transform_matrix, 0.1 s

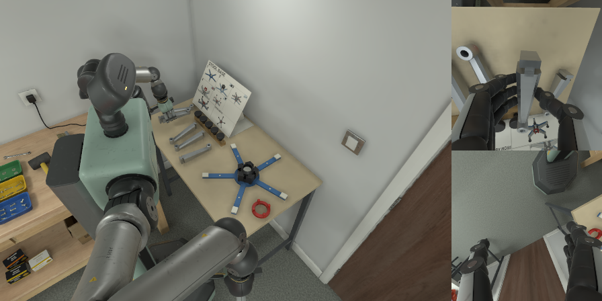R 306 -410 328, 0 0 -100, 10 100 0, 126, tips 0 -75 145, 23 74 147, 0 74 147, -23 74 147. L 180 644 106, 9 21 -97, -28 94 17, 23, tips 0 20 143, 23 -22 146, 0 -21 146, -23 -21 146. Base. Camera 226 -628 1165, 15 65 -74, 97 -23 -1
right matrix: -0.995 0.098 -0.001 0.306 0.098 0.995 0.001 -0.410 0.001 0.001 -1.000 0.328; gripper: 0.126; thumb: 0.000 -0.075 0.145; index: 0.023 0.074 0.147; middle: 0.000 0.074 0.147; ring: -0.023 0.074 0.147
left matrix: -0.957 -0.277 0.089 0.180 -0.255 0.945 0.205 0.644 -0.141 0.174 -0.975 0.106; gripper: 0.023; thumb: 0.000 0.020 0.143; index: 0.023 -0.022 0.146; middle: 0.000 -0.021 0.146; ring: -0.023 -0.021 0.146
base: 0.000 0.000 0.000

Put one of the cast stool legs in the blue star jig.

right matrix: -0.995 0.098 -0.002 0.306 0.098 0.995 0.003 -0.411 0.003 0.002 -1.000 0.327
left matrix: -0.974 -0.202 0.102 0.211 -0.180 0.965 0.189 0.610 -0.137 0.166 -0.977 0.122; gripper: 0.009; thumb: 0.000 -0.007 0.130; index: 0.023 -0.003 0.139; middle: 0.000 -0.004 0.140; ring: -0.023 -0.004 0.140
